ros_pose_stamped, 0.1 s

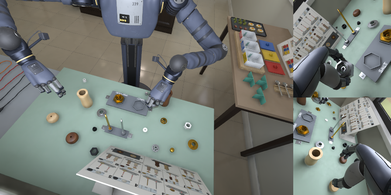R 471 -303 193, 0 0 -100, 64 77 0, 68, tips 15 5 124, 24 88 125, 7 88 125, -10 40 66, -22 39 59. L 476 135 120, -1 0 -100, -76 65 0, 48, tips 15 -16 124, 23 -79 125, 6 -79 125, -10 -43 56, -22 -41 51. Base. Camera 847 41 711, -55 8 -83, 1 100 9
right_pose: {position: {x: 0.4713, y: -0.3025, z: 0.1931}, orientation: {x: 0.342, y: 0.940, z: -0.001, w: 0.001}}
right_gripper: {position: 0.0681}
right_thumb: {thumb_x: 0.0150, thumb_y: 0.0050, thumb_z: 0.1243}
right_index: {index_x: 0.0237, index_y: 0.0881, index_z: 0.1254}
right_middle: {middle_x: 0.0067, middle_y: 0.0882, middle_z: 0.1254}
right_ring: {ring_x: -0.0097, ring_y: 0.0402, ring_z: 0.0658}
right_little: {little_x: -0.0216, little_y: 0.0392, little_z: 0.0592}
left_pose: {position: {x: 0.4764, y: 0.1346, z: 0.1197}, orientation: {x: 0.420, y: -0.907, z: -0.001, w: 0.003}}
left_gripper: {position: 0.0485}
left_thumb: {thumb_x: 0.0152, thumb_y: -0.0158, thumb_z: 0.1243}
left_index: {index_x: 0.0235, index_y: -0.0792, index_z: 0.1251}
left_middle: {middle_x: 0.0058, middle_y: -0.0794, middle_z: 0.1249}
left_ring: {ring_x: -0.0100, ring_y: -0.0433, ring_z: 0.0556}
left_little: {little_x: -0.0218, little_y: -0.0415, little_z: 0.0509}
base: {forward: 0.0000, left: 0.0000, turn_left: 0.000}

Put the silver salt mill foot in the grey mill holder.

right_pose: {position: {x: 0.4710, y: -0.3024, z: 0.1932}, orientation: {x: 0.342, y: 0.940, z: -0.001, w: 0.001}}
right_gripper: {position: 0.0684}
right_index: {index_x: 0.0237, index_y: 0.0886, index_z: 0.1253}
right_middle: {middle_x: 0.0066, middle_y: 0.0884, middle_z: 0.1255}
right_ring: {ring_x: -0.0097, ring_y: 0.0402, ring_z: 0.0657}
right_little: {little_x: -0.0210, little_y: 0.0389, little_z: 0.0584}
left_pose: {position: {x: 0.4614, y: 0.0934, z: 0.1076}, orientation: {x: 0.394, y: -0.919, z: -0.002, w: 0.002}}
left_gripper: {position: 0.0339}
left_thumb: {thumb_x: 0.0171, thumb_y: -0.0386, thumb_z: 0.1195}
left_index: {index_x: 0.0227, index_y: -0.0680, index_z: 0.1235}
left_middle: {middle_x: 0.0060, middle_y: -0.0682, middle_z: 0.1222}
left_ring: {ring_x: -0.0102, ring_y: -0.0436, ring_z: 0.0554}
left_little: {little_x: -0.0214, little_y: -0.0415, little_z: 0.0509}
base: {forward: 0.0001, left: 0.0000, turn_left: 0.000}
